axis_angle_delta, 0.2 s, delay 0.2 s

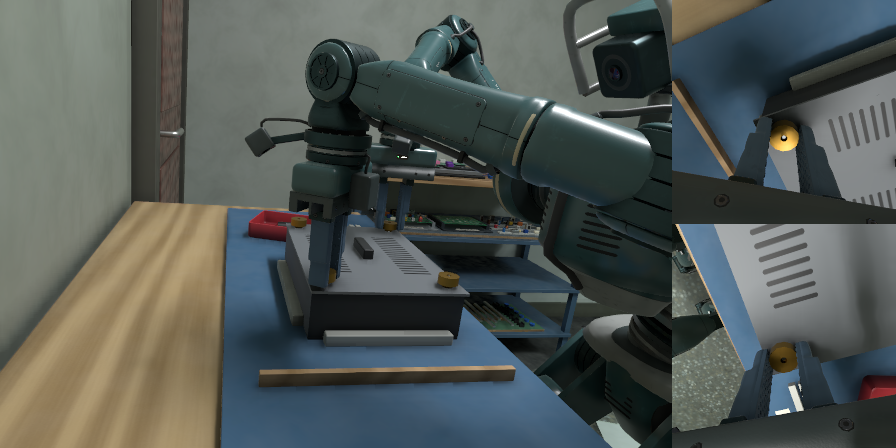R 384 -101 90, 0 0 -100, 100 -7 0, 23. L 534 134 88, 0 0 -100, -57 -82 0, 23. Base. Camera 648 643 272, -22 -94 -24, -97 20 10

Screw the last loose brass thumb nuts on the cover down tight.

right position: 0.0 -0.1 0.0; rotation: -0.67 0.74 -0.07 0.5; gripper: 3.8
left position: 0.1 0.1 0.2; rotation: -0.01 0.00 1.00 0.4; gripper: 3.8
base: 0.0 0.0 0.0
